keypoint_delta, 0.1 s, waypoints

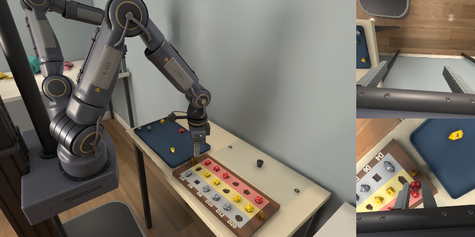R 55 506 642, -1 100 0, -6 0 100, 22. L -313 324 1129, 0 100 0, -53 0 85, 110. Base. Camera 1363, -1 49 87, 100 2 0

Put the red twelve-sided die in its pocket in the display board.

R558501447498500521502500478 L500500500500500500500500500 B500500500
